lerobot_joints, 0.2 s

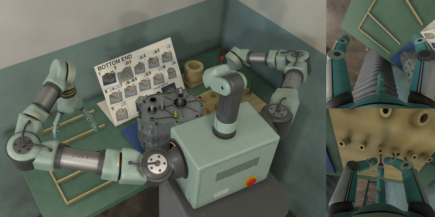R joints 89 57 -107 90 -115 85 -70, 504 -384 71, 0 0 -100, -19 -98 0, 18, tips 0 -17 146, 15 8 146, -15 8 146. L joints 117 67 -97 111 -120 128 -11, 409 368 312, 0 0 -100, 98 -19 0, 142, tips 0 82 146, 71 -41 147, -71 -41 147. Torso joints 352. Base. Camera -555 472 1295, 64 -30 -70, -42 -91 0
{"right_j1.pos": 89.2, "right_j2.pos": 56.6, "right_j3.pos": -107.5, "right_j4.pos": 90.4, "right_j5.pos": -115.5, "right_j6.pos": 85.4, "right_j7.pos": -69.7, "right_grip.pos": 12, "right_thumb_x.pos": 0.0, "right_thumb_y.pos": -16.8, "right_thumb_z.pos": 146.2, "right_index_x.pos": 14.7, "right_index_y.pos": 8.1, "right_index_z.pos": 146.4, "right_middle_x.pos": -14.6, "right_middle_y.pos": 8.3, "right_middle_z.pos": 146.3, "left_j1.pos": 116.6, "left_j2.pos": 67.0, "left_j3.pos": -96.8, "left_j4.pos": 111.4, "left_j5.pos": -119.6, "left_j6.pos": 128.0, "left_j7.pos": -11.2, "left_grip.pos": 100, "left_thumb_x.pos": 0.0, "left_thumb_y.pos": 81.7, "left_thumb_z.pos": 146.4, "left_index_x.pos": 70.6, "left_index_y.pos": -40.9, "left_index_z.pos": 146.8, "left_middle_x.pos": -71.4, "left_middle_y.pos": -41.3, "left_middle_z.pos": 146.8, "t1.pos": 352.5, "forward.pos": 0.0, "left.pos": 0.0, "turn_left.pos": 0.0}

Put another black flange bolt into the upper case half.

{"right_j1.pos": 88.6, "right_j2.pos": 56.5, "right_j3.pos": -107.4, "right_j4.pos": 90.1, "right_j5.pos": -115.6, "right_j6.pos": 84.7, "right_j7.pos": -69.5, "right_grip.pos": 7, "right_thumb_x.pos": 0.0, "right_thumb_y.pos": -13.1, "right_thumb_z.pos": 146.1, "right_index_x.pos": 10.7, "right_index_y.pos": 6.1, "right_index_z.pos": 146.4, "right_middle_x.pos": -10.8, "right_middle_y.pos": 6.3, "right_middle_z.pos": 146.2, "left_j1.pos": 116.6, "left_j2.pos": 67.0, "left_j3.pos": -96.8, "left_j4.pos": 111.4, "left_j5.pos": -119.6, "left_j6.pos": 128.0, "left_j7.pos": -11.2, "left_grip.pos": 100, "left_thumb_x.pos": 0.0, "left_thumb_y.pos": 81.7, "left_thumb_z.pos": 146.8, "left_index_x.pos": 70.5, "left_index_y.pos": -40.8, "left_index_z.pos": 146.8, "left_middle_x.pos": -71.1, "left_middle_y.pos": -40.8, "left_middle_z.pos": 146.7, "t1.pos": 352.5, "forward.pos": 0.1, "left.pos": -0.1, "turn_left.pos": 0.0}
